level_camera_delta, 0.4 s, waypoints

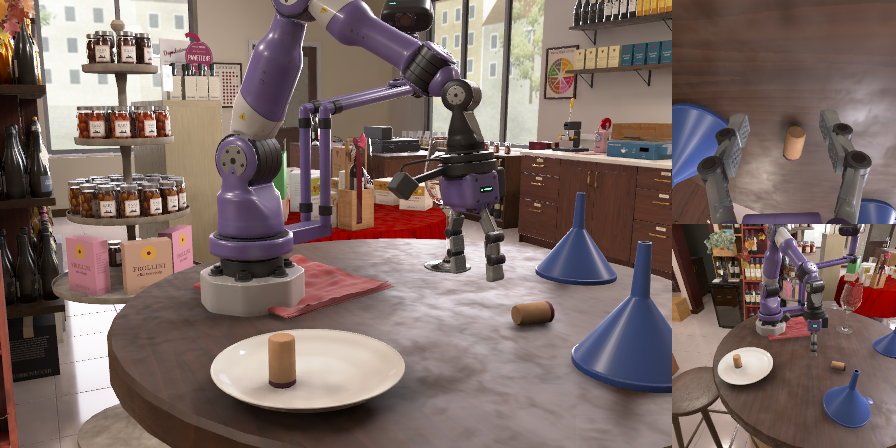R 170 196 737, 10 99 -6, -42 10 90, 58. Camera 281, 0 19 98, 100 0 0

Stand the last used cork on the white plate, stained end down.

R560523534529515455500
